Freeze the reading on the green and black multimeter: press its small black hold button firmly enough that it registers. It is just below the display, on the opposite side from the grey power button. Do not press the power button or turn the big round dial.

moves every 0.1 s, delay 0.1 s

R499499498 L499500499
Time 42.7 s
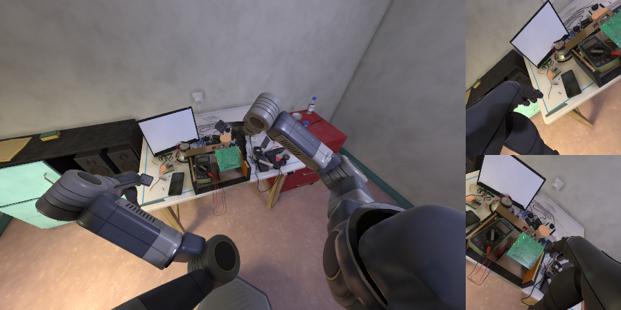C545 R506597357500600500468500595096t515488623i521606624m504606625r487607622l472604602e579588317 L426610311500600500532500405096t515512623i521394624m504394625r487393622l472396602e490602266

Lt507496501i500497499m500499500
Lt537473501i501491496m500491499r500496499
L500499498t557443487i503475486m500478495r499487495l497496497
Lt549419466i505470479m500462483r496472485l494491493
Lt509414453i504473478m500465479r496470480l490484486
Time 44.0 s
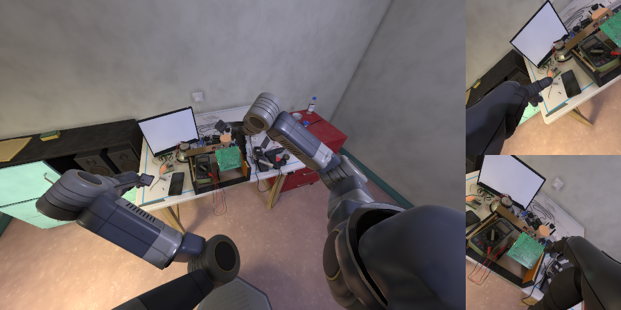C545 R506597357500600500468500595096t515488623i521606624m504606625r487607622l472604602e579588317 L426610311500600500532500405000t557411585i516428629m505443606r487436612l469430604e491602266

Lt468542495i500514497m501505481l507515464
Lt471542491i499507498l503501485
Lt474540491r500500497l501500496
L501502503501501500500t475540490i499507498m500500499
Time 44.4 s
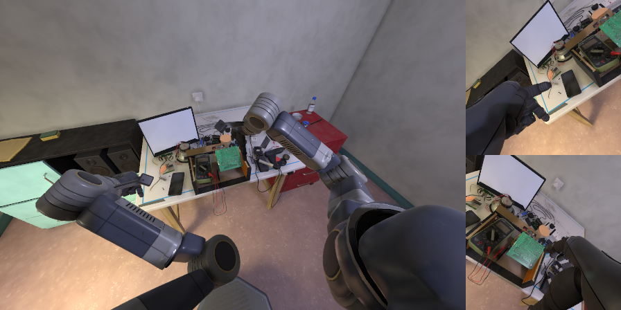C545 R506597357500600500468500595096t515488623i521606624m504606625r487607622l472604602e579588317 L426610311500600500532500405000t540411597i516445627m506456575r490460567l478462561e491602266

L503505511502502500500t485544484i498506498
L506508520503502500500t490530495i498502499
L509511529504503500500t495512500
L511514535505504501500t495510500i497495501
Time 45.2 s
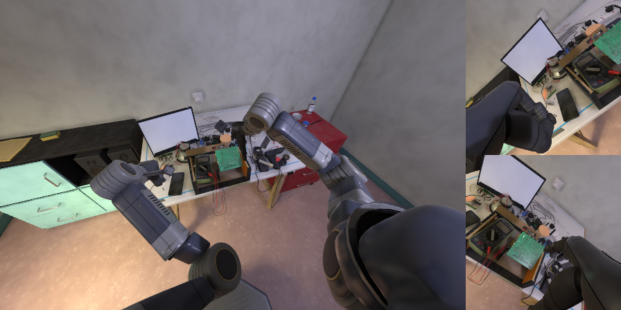C545 R506597357500600500468500595096t515488623i521606624m504606625r487607622l472604602e579588317 L435621339499599512521512403000t532448581i519463620m506456574r490460566l478462560e491605262

L513519541507505501500t495510503i495488501e493503502
L513520541507505501500t494510503i494487501e492503504
L512521541507505501500t496506500i496493501e491502507
L512522541507505501500t497502498i496496501
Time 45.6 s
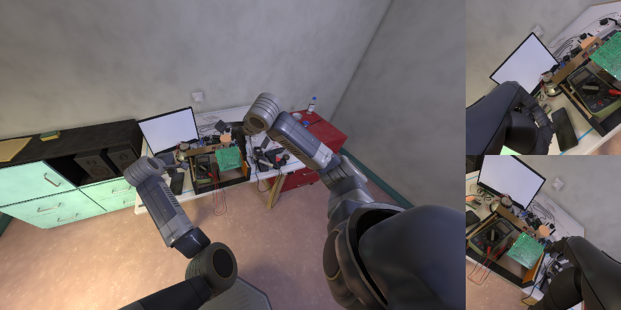C545 R506597357500600500468500595096t515488623i521606624m504606625r487607622l472604602e579588317 L440629355499598519514519403000t526457585i518452621m506456574r490460566l478462560e488606263

L512522540507505501500t497500498
L512524540507505501500t498499498
L511525539507505501500t498499499
L510525535507505501500t499499499
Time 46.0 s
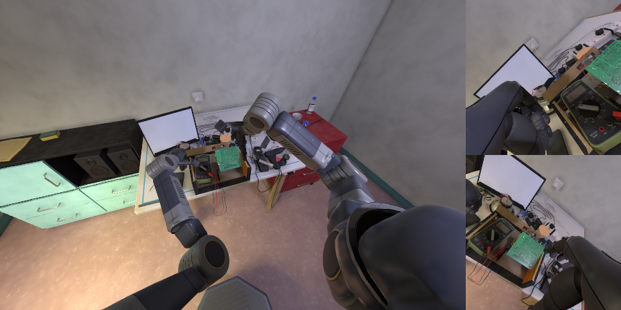C545 R506597357500600500468500595096t515488623i521606624m504606625r487607622l472604602e579588317 L445639374499596528507528404000t523458582i517448623m506456574r490460566l478462560e482606268

L509523530506505501500t499499499
L507520524505504501500
L504516519505502500500e487495512
L503512513504502500500
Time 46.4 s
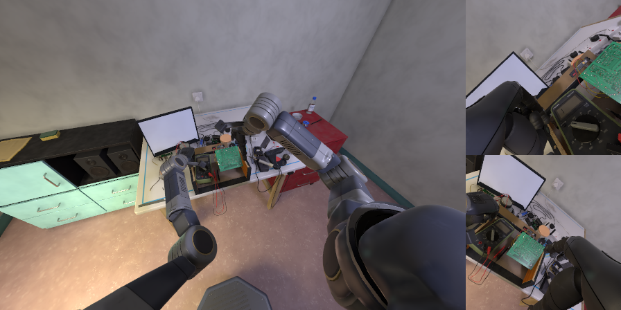C545 R506597357500600500468500595096t515488623i521606624m504606625r487607622l472604602e579588316 L449650387500594535500535406000t522457581i517448623m506456574r490460566l478462560e475605273

L502507507
L501503503
L499500501501500500500
L499499499
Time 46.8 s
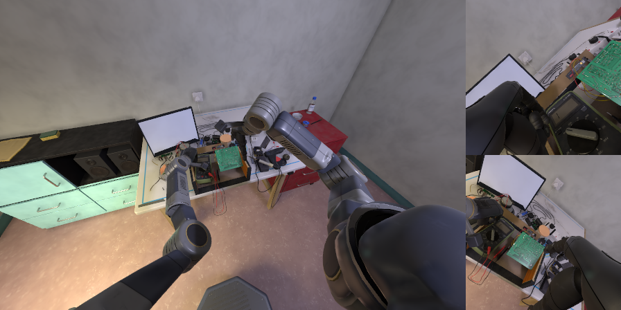C545 R506597357500600500468500595096t515488623i521606624m504606625r487607622l472604602e579588316 L450653390501593537499537407000t522457581i517448623m506456574r490460566l478462560e473605275

Lt499499499
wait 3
L499499498
hold
hold
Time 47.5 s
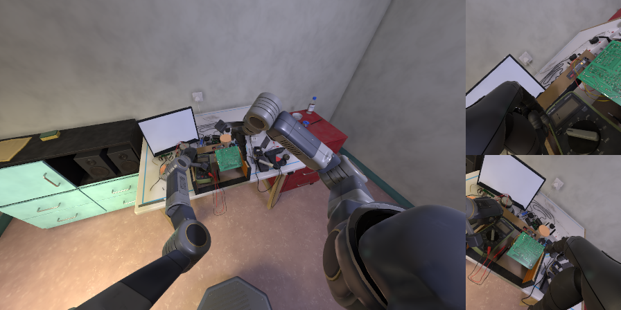C545 R506597357500600500468500595096t515488623i521606624m504606625r487607622l472604602e579588316 L450653390501593537499537407000t521456580i517448623m506456574r490460566l478462560e473605275

hold
L500500498
L500502497
L499504497
L499505497
L499505497
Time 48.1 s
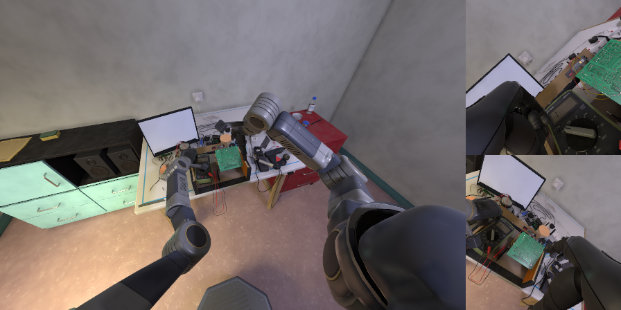C545 R506597357500600500468500595096t515488623i521606624m504606625r487607622l472604602e579588316 L450654390501593537499537407000t521456580i517448623m506456574r490460566l478462560e472606274

L500505497
L500504498
L500504498
L499505498
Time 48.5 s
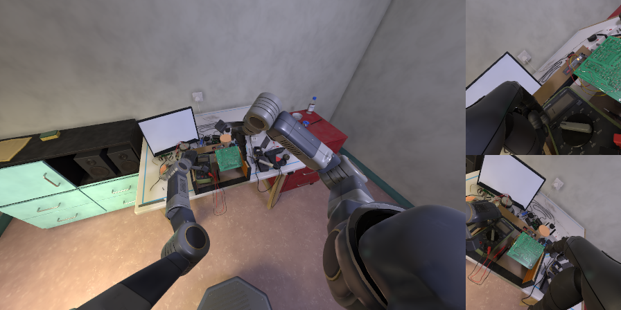C545 R506597357500600500468500595096t515488623i521606624m504606625r487607622l472604602e579588316 L450657389501593537499537407000t521456580i517448623m506456574r490460566l478462560e472607274

L500505498
L500504499
L499504499
L499503498
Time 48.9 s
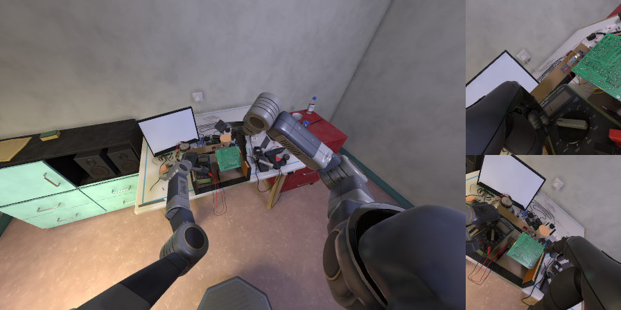C545 R506597357500600500468500595096t515488623i521606624m504606625r487607622l472604602e579588316 L450659389501593537498537407000t521456580i517448623m506456574r490460566l478462560e471607274

L499503498
L499504498i497501499
L499504499
L500505498i498502499
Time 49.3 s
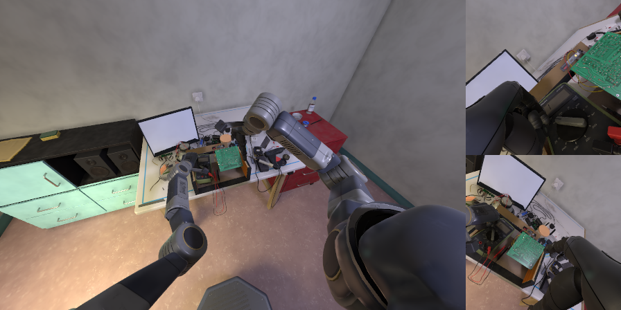C545 R506597357500600500468500595096t515488623i521606624m504606625r487607622l472604602e579588317 L450660390501593538499538408000t521456580i517448622m506456574r490460566l478462560e470607274

L499500499500500500500i498502499
Li498504498
Li498506497
L500500498i499508496
